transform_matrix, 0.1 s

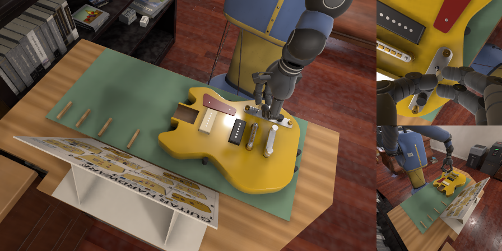R 607 212 90, -3 -6 -100, -79 -61 6, 0, tips 0 -14 159, 15 12 161, -15 6 158. Base. Camera 1154 244 716, -47 -24 -85, -56 82 8
matrix: 0.611 -0.791 -0.027 0.607 -0.791 -0.609 -0.060 0.212 0.031 0.058 -0.998 0.090; gripper: 0.000; thumb: 0.000 -0.014 0.159; index: 0.015 0.012 0.161; middle: -0.015 0.006 0.158
base: 0.000 0.000 0.000

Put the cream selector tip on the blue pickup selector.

matrix: 0.610 -0.792 -0.027 0.609 -0.792 -0.608 -0.059 0.211 0.030 0.058 -0.998 0.086; thumb: 0.000 -0.010 0.157; index: 0.015 0.004 0.157
base: 0.000 0.000 -0.001
